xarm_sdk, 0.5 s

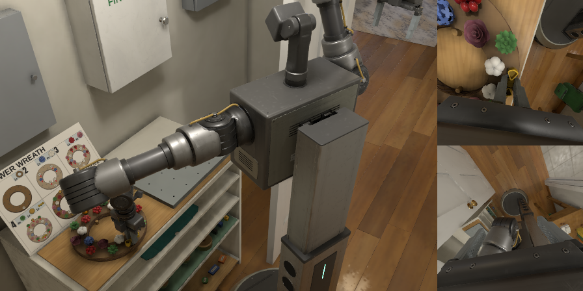R 29 -372 1486, 2 11 -99, -100 -7 -3, 110. L 239 515 889, 0 0 -100, -93 -37 0, 14. Base. Camera -736 764 2031, 67 -42 -62, -55 -83 -3
right.set_servo_cartesian([29.2, -372.5, 1486.1, -178.5, 6.0, -85.9])
right.set_gripper_position(850)
left.set_servo_cartesian([239.0, 514.6, 888.9, 179.9, 0.2, -68.1])
left.set_gripper_position(108)
base.move(0.0, 0.0, 0.0)

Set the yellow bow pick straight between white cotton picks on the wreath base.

right.set_servo_cartesian([29.7, -372.2, 1486.2, -178.5, 6.0, -86.0])
left.set_servo_cartesian([239.1, 514.7, 888.8, 179.9, 0.2, -68.0])
left.set_gripper_position(224)
